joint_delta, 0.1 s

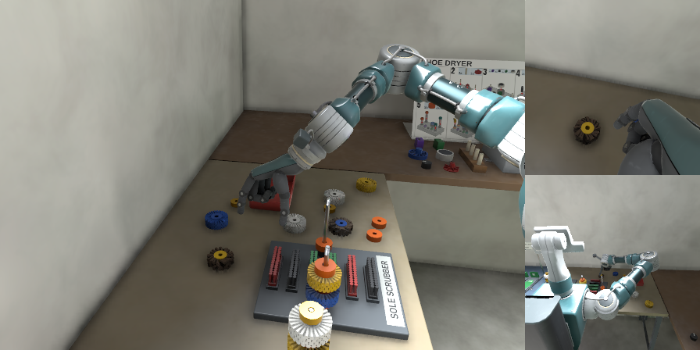R joints 112 44 -115 112 61 -57 105, 588 -75 116, 11 35 -93, 95 -31 -1, 57, tips 15 -2 124, 15 95 125, 6 44 74, -10 40 66, -22 39 60. Torso joints 592. Base. Camera 501 574 538, 12 -88 -45, -99 -14 1

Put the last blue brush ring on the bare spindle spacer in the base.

R485497485448476486541501t500499500i500500500m500500500r500500500l500501500 T498
